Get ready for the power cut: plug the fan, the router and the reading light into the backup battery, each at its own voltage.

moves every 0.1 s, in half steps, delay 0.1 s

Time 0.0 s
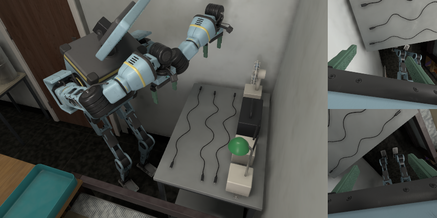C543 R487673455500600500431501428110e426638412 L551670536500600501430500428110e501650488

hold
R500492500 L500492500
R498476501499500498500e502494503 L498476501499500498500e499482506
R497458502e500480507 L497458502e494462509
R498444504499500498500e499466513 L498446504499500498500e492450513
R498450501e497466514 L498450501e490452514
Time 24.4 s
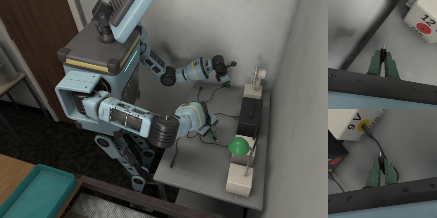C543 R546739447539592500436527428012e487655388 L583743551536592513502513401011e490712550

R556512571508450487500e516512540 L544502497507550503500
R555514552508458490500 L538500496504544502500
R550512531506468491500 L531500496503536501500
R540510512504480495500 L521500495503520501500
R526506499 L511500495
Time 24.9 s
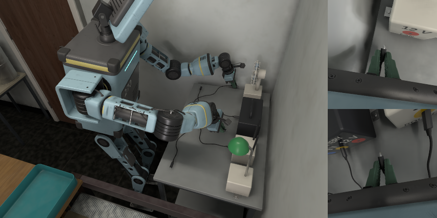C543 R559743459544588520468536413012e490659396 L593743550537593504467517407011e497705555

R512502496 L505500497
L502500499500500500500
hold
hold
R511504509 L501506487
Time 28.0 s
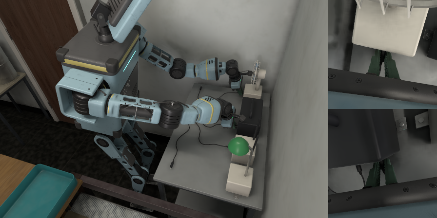C543 R575746468541589521468536412012e493668419 L599746535536593504466517407011e504698544

hold
R520500494 L515500497
R511500498 L507500500
R503500498 L501502502
R497502499 L497502502
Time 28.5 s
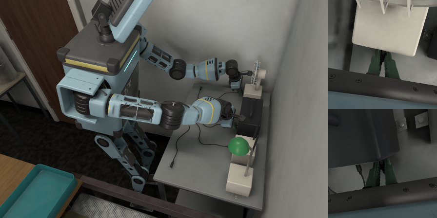C543 R575746468542588521468536412012e493667416 L599746535537593504466517407011e503700545

L497502502
hold
hold
R500502500497502499520 L498502501501500502520
R502500499 L501502502
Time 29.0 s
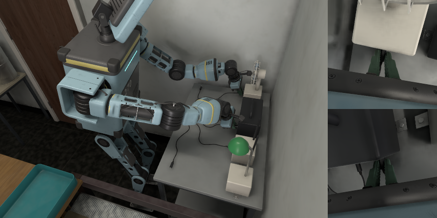C543 R575746468543588521468536412014e493667416 L599747535538593503466517407015e502701545

L503500501
R503498498
R502500499
hold
hold
hold
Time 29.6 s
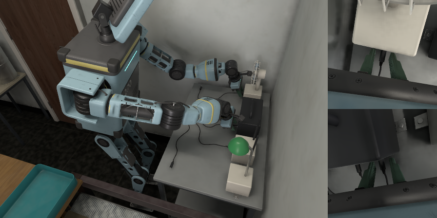C543 R575746468543588520468536412032e493667417 L599747535537593504466517407031e503700545

R488486496 L493490500
R473472489 L484478501500498500500
R451464475499512503500 L470466509497486499500
R429466464497526507500 L454464515496474498500
R413470451495540511500 L441468524496460498500
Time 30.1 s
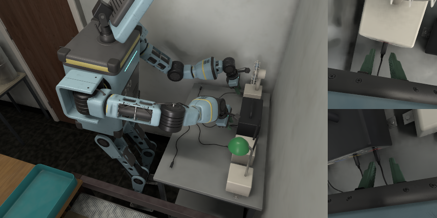C543 R565739463543589515459534415032e493658404 L593740537538592506476516404031e498705547

R403478443494550512500 L433474529494448499500
R400486440494556512500 L430482536493444497500
R399492438495558513500e486476459 L430492539493442497500
R398498437493558515500e487482463 L428498540493442497500
R398500437493556515500 L429500542493442497500
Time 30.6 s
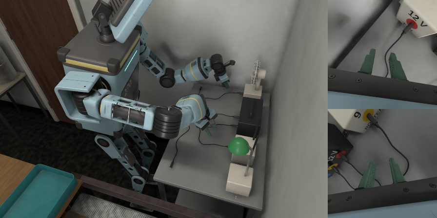C543 R537735447534594490419523446032e489649390 L573736547534592519528510404031e484715545

R396506438493556515500 L429504542494442499500
R398504437493556515500 L431504540494442499500
R398508437493556515500 L431510540494444499500
R398512437493558515500 L429514542493444497500
R398516439492558517500e473512460 L431518540493442497500
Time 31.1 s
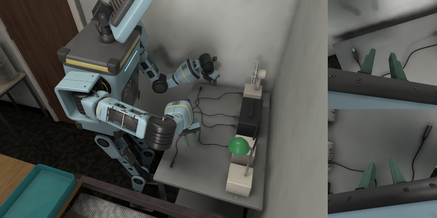C543 R509737429511595472401510494032e482651378 L553738558523593529574503433031e472721540

R402520442493554515500 L434524538494444499500
R417526450494546512500 L448530531496452498500
R435532462495538511500 L463532523496462498500
R461530476497522507500 L479526512497480499500
R482524488 L492520506
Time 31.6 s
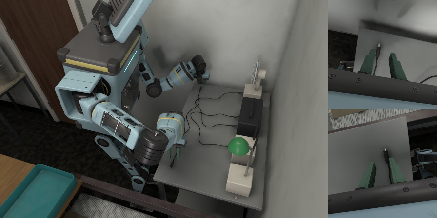C543 R489745417490594468405501532032e475657370 L540745565512594532594499466031e464724536

R495512496 L498512501
R498504501
hold
hold
R500506500 L499504498500498500500e497502507
R500514500 L496512498
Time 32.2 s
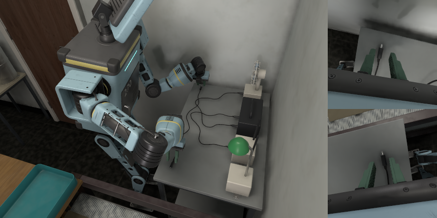C543 R488746417489594468405500532032e475658370 L540747565512594532594499466031e463724536

R497524499500502500500 L496522498
R497528499 L496528498
R497528499 L496526498
R499522498 L497520499
R500514500 L500514500500500500500
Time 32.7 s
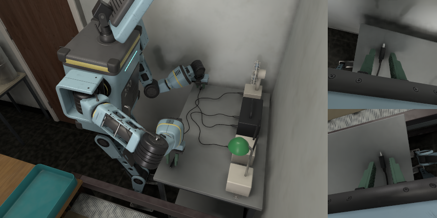C543 R488753417489594468406500533032e475662371 L539753565512594532594500467031e460725536

R500508500 L500508500
R500504500 L500504500
hold
hold
hold
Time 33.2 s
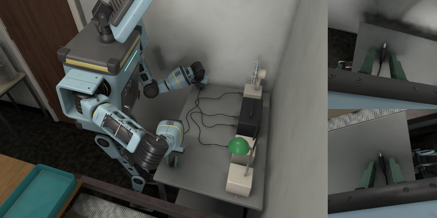C543 R488754417489594468406500533032e475663371 L539754565511594532594500467031e460725536

R500502500500500500468 L502498499500500500468
hold
R502502499500500500500 L500500500
hold
hold
hold
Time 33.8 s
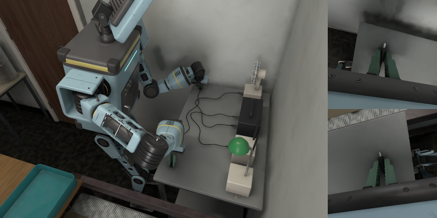C543 R488754417489594468406500533012e475663371 L539754565512594532594500467011e460725536

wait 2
R503486498 L502484499
R505468497500496500500 L504464495501502502500
R508454494500482500500 L511450488501518502500
R515448487500464500500e500452490 L515446480500536500500
R529448478500454500500 L526448463500548500500
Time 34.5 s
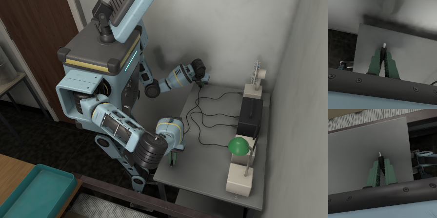C543 R489747416492594467403500523012e475656369 L541746563514594532591501458011e463724537

R540454470500448500500 L535456449500552500500
R548468460499446503500 L542472437500554500500
R555480457500446500500 L544484433500554500500
R559490455500448500500 L547492434500554500500
R559498455500448500500 L547498434500554500500
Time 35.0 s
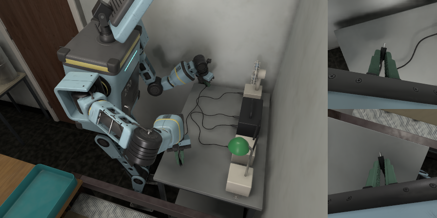C543 R502737406509594467404500474012e470645363 L551737547527594521559501419011e469722539

R559504455500446500500e469502473 L548504433500554500500
R557506456500446500500e469508473 L548506433499554498500
R558508458500446500500e469512475 L550508434499556498500
R562506460500444500500e475510481 L552508438500554500500
R563508461500446500500e485500489 L554508441500554500500
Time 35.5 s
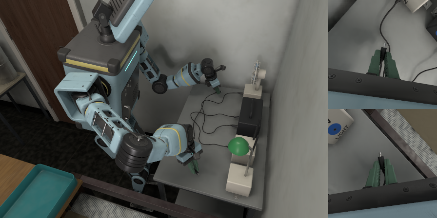C543 R518738394524594476429500430012e462647356 L565739529534594504510501400011e479718540

R560512464500448500500 L555512445500554500500
R554508470499454498500 L551508455499546498500
R543508478500462500500 L543510468499536498500
R531508486500476500500e498516501 L532508480500522500500
R522506492e497520499 L524506489
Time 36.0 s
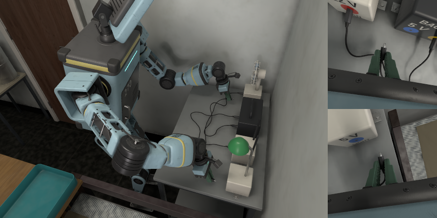C543 R533741385532594488464500407012e462648356 L579742517533594490468501405011e490711541

R509504496
R502502499500500500500 L502502499
hold
hold
hold
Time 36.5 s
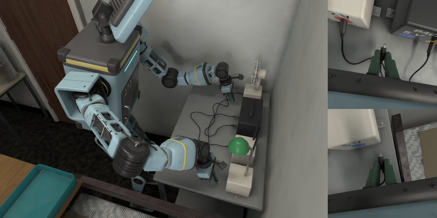C543 R535742385532594488466500406012e462649356 L581742516532594489467501406011e491710540

hold
R508504509 L501504487
R516510520 L501508473500502500500
R522516531 L498514458
R525518536 L493516451
R524514535 L494514456
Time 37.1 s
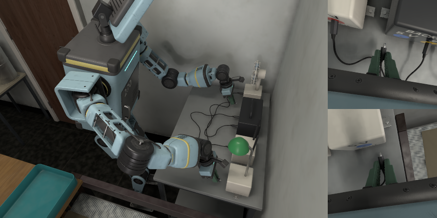C543 R539744390532594488466500406012e468652361 L581745509532594489466501406011e491710536

R520508525500498500500 L500510468499500498500
R517506510 L506506481
R514502500 L513500491
R514500495 L514498495
R513500494 L512500496
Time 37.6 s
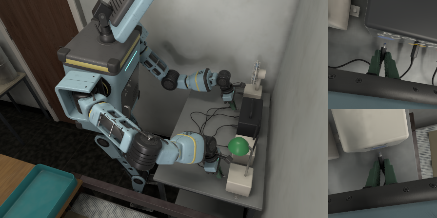C543 R544746394532594488467500406012e471653365 L582746502533594489466501406011e493708533

R511500495 L512502496
R511498495 L512498496
R509500496 L509500496
R511500495 L509500496
hold
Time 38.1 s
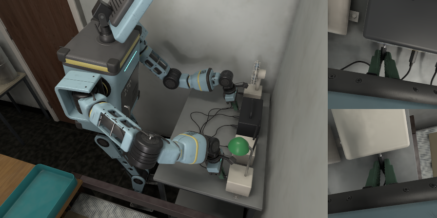C543 R546746393532594489467500406012e472654366 L584746502532594489466501406011e495706532

R509500496 L508500497
hold
hold
R515500494 L512500496
R520500491 L517500493
R525500490 L522498492
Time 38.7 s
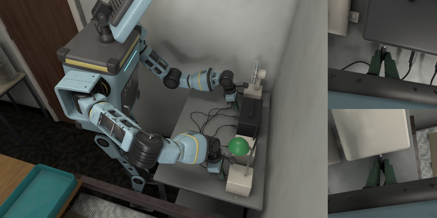C543 R546746393531594489466500406012e473654366 L585746501532594489466501406011e496705531

R529498490 L523498491
R526498489 L526498492
R526498489 L522498492
hold
hold
